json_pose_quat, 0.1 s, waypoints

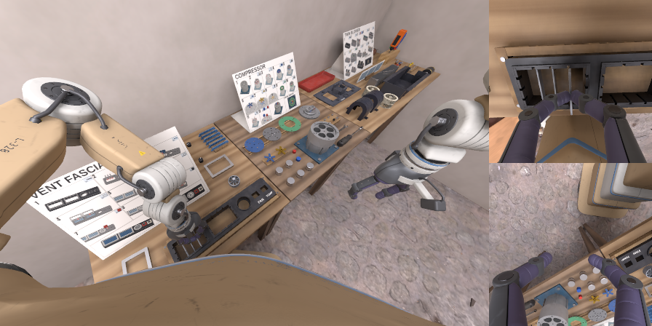R 293 -302 252, 0 0 -100, -9 100 0, 50, tips 0 -34 146, 0 33 147. L 192 175 66, -6 -5 -100, 67 -74 0, 0, tips 0 7 145, 0 -6 145. Base. Camera 89 4 647, 58 5 -81, 8 -100 0
{"right": {"position": [0.293, -0.302, 0.252], "rotation": [0.001, 0.046, -0.999, 0.001], "gripper": 0.050, "thumb": [0.000, -0.034, 0.146], "index": [0.000, 0.033, 0.147]}, "left": {"position": [0.192, 0.175, 0.066], "rotation": [0.013, 0.932, 0.361, -0.039], "gripper": 0.000, "thumb": [0.000, 0.007, 0.145], "index": [0.000, -0.006, 0.145]}, "base": [0.000, 0.000, 0.000]}

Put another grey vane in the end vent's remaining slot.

{"right": {"rotation": [0.000, 0.040, -0.999, -0.002], "index": [0.000, 0.033, 0.146]}, "left": {"position": [0.193, 0.178, 0.063], "thumb": [0.000, -0.006, 0.138], "index": [0.000, 0.013, 0.135]}, "base": [0.000, 0.000, 0.001]}
